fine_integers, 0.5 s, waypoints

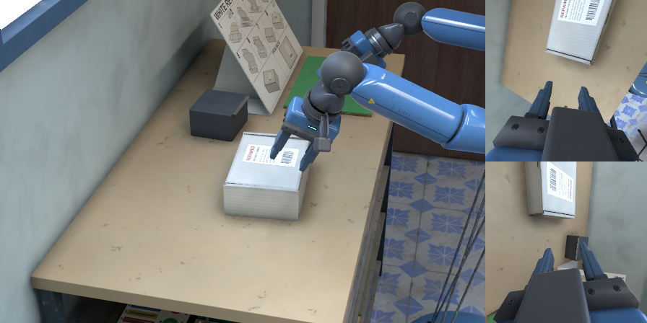R 433 -205 178, 78 18 -60, 59 13 80, 50. L 515 154 191, 40 -24 -89, -91 1 -41, 50. Base. Camera 492 1469 976, 7 -85 -52, -100 -7 -2
43289,-20456,17837,15077,18769,9414,5036,51527,15360,19137,-20037,21375,-6877,5025,0,0,0

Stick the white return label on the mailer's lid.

done
